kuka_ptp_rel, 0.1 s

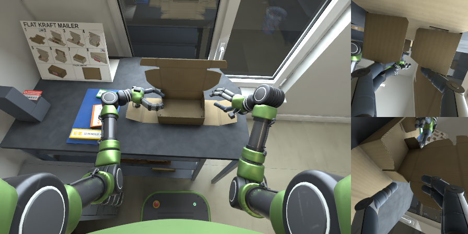R joints 16 5 116 25 -109 -59, 553 -185 942, 54 73 -42, 23 35 91, 49, tips 0 -34 145, 12 33 147, -12 33 147. L joints 9 12 82 75 -67 -171, 577 71 905, -11 -98 -17, 99 -9 -12, 54, tips 0 32 144, 12 -39 146, -12 -39 146. Torso joints 580. Base. Head 0 60. Camera 96 0 1570, 50 0 -87, 0 -100 0

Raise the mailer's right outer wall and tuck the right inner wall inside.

R: PTP_REL {A1 2.16, A2 2.70, A3 -4.52, A4 -0.48, A5 -0.28, A6 -5.81}
R: GRIP(49.7)
L: GRIP(65.0)
